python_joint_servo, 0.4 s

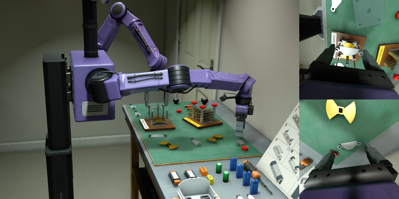R joints 104 23 55 48 -33 -93 79, 663 -258 71, 0 0 -100, 54 84 0, 94. L joints 151 8 43 122 -20 -55 -15, 363 45 112, 0 0 -100, 100 -3 0, 85. Torso joints 732. Base. Camera -81 -1603 673, 23 93 -30, 97 -24 2
right.servo_j([1.810, 0.400, 0.961, 0.844, -0.568, -1.622, 1.371])
right.gripper.move(0.094)
left.servo_j([2.643, 0.148, 0.744, 2.127, -0.351, -0.955, -0.266])
left.gripper.move(0.085)
torso.move(0.732)
base.move(0.000, 0.000, 0.000)

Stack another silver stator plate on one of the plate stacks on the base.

right.servo_j([1.809, 0.400, 0.961, 0.843, -0.567, -1.623, 1.371])
left.servo_j([2.587, 0.095, 0.710, 2.132, -0.420, -0.851, -0.270])
left.gripper.move(0.073)
